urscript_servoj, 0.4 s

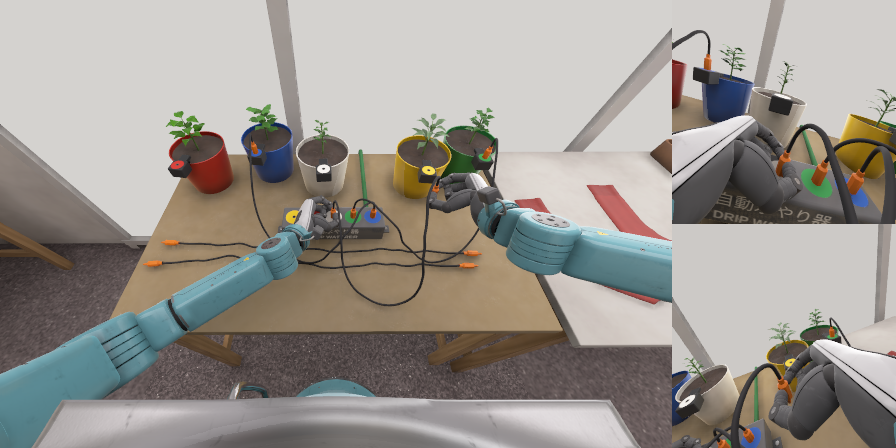R joints 60 68 -83 129 -3 -48 151, 500 -196 202, 46 70 -55, 83 -55 0, 3, tips 17 34 106, 18 59 107, 6 45 62. L joints 31 21 -58 88 -25 -31 129, 551 -1 67, 38 -78 -50, -92 -39 -9, 2, tips 22 -35 105, 19 -58 107, 7 -46 62. Torso joints 326. Base. Head 0 54. Camera 133 0 592, 59 0 -81, 0 -100 0
servoj([1.0480, 1.1863, -1.4415, 2.2541, -0.0458, -0.8401, 2.6274]) # right
rq_move(246) # right
set_thumb([0.017, 0.034, 0.106]) # right
set_index([0.018, 0.059, 0.107]) # right
set_middle([0.006, 0.045, 0.062]) # right
servoj([0.5497, 0.3583, -1.0147, 1.5295, -0.4365, -0.5335, 2.2589]) # left
rq_move(250) # left
set_thumb([0.022, -0.035, 0.105]) # left
set_index([0.019, -0.058, 0.107]) # left
set_middle([0.007, -0.046, 0.062]) # left
set_torso([0.326])
set_base([0.000, 0.000, 0.0000])
set_head([0.0000, 0.9414])

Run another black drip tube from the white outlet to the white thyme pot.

servoj([1.0504, 1.1852, -1.4413, 2.2546, -0.0417, -0.8420, 2.6249]) # right
rq_move(255) # right
set_thumb([0.017, 0.038, 0.105]) # right
set_index([0.019, 0.053, 0.104]) # right
set_middle([0.006, 0.045, 0.063]) # right
servoj([0.5469, 0.3422, -1.0183, 1.5684, -0.3815, -0.6731, 2.2890]) # left
rq_move(255) # left
set_thumb([0.022, -0.035, 0.104]) # left
set_index([0.019, -0.058, 0.106]) # left
set_middle([0.007, -0.045, 0.062]) # left
